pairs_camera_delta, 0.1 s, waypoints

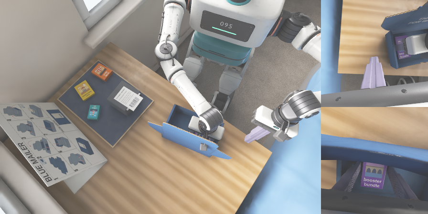R 182 134 922, 5 36 93, -91 -36 19, 73. L 333 119 766, -21 49 85, -89 -46 4, 0. Base. Camera 932, -5 -36 -93

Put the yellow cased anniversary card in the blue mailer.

R: position x=-3 y=-22 z=-56 | L: position x=+1 y=+0 z=+0 rotation rx=-0.1 ry=+0.2 rz=-0.2 | base forward=-1 left=+0 turn_left=+0.0
